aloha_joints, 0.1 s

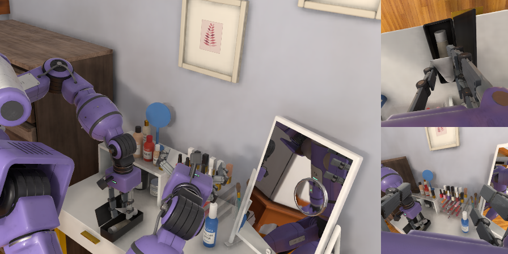R joints 10 46 71 128 -66 64 -5, 443 -399 1104, 84 54 -7, 48 -80 -36, 128. L joints 133 36 -105 105 -86 62 -82, 499 -99 773, 3 0 -100, -5 100 0, 32. Torso joints 314. Camera -274 -899 1604, 74 53 -42, 61 -79 7
[2.321, 0.623, -1.830, 1.826, -1.509, 1.085, -1.432, 0.25, 0.179, 0.800, 1.242, 2.228, -1.156, 1.121, -0.094, 1.00, 0.314]

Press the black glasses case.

[2.291, 0.611, -1.841, 1.809, -1.537, 1.070, -1.431, 0.19, 0.179, 0.794, 1.237, 2.228, -1.157, 1.122, -0.101, 1.00, 0.317]
